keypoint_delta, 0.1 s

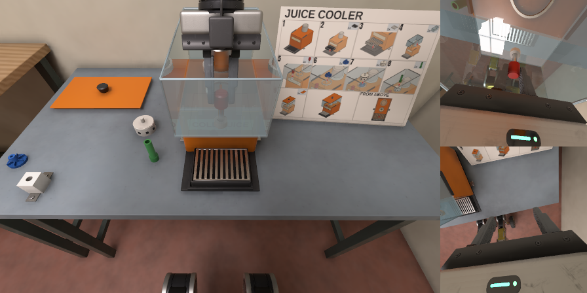R 341 98 253, 0 99 16, 100 0 -1, 80. L 2 213 285, 0 94 -35, 100 0 0, 23. Base. Head 0 51. Camera 444, 0 78 63, 100 0 0

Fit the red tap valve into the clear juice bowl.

R500500500 L500516500486501500513501500
